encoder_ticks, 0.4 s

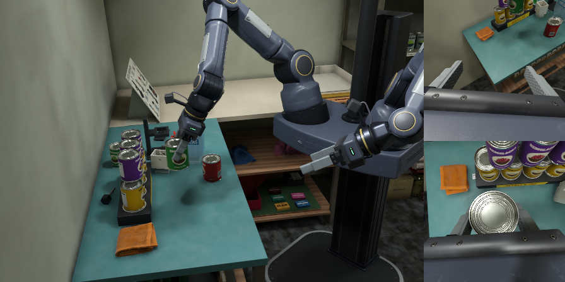R joints 15 39 23 103 96 -48 96, 555 -260 206, 40 -28 -87, -56 -83 0, 67. L joints 18 21 0 121 69 43 26, 457 152 283, 44 -74 -51, -90 -37 -24, 110. Torso joints 561. Base. Camera 1189 619 766, -60 -67 -44, -73 68 -4
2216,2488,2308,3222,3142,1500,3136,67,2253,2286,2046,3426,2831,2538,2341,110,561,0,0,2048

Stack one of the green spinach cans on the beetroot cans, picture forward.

2343,2414,2378,3241,3210,1616,2819,57,2253,2286,2046,3426,2832,2537,2340,110,561,0,0,2048
